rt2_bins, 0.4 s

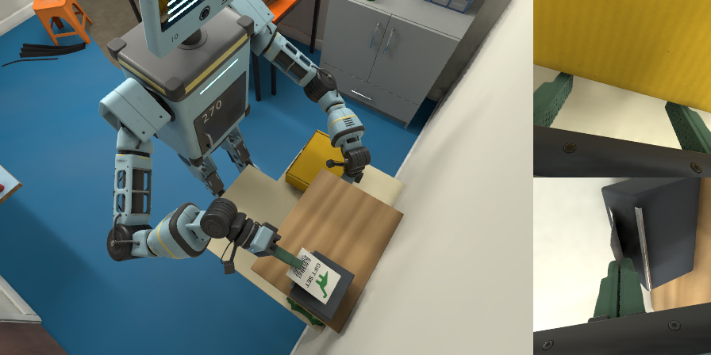R 587 -307 1216, 92 16 -35, -35 -4 -94, 0. L 544 154 817, 0 -1 -100, -12 99 -2, 96. Base. Camera 639 -453 1936, -30 35 -89, 80 59 -3

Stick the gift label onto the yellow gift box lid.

0 133 129 144 123 151 129 255 128 128 128 128 128 128 33 128 128 128
